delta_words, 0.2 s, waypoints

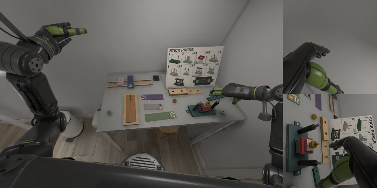R 464 435 324, 23 91 36, -82 -1 57, 96, tips 15 -12 123, 24 103 125, 6 105 125, -10 40 66, -21 40 59. L -252 120 420, 61 5 79, 79 -4 -61, 96, tips 15 12 123, 21 -106 124, 4 -106 125, -13 -107 122, -28 -104 102. Base. Camera 578, 0 77 63, 100 0 0

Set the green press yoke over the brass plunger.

R right 7 up 1 away 8 close 1t500506501i500496500m500494500r500500500l499500499 L right 0 tipaway 0 B500500500
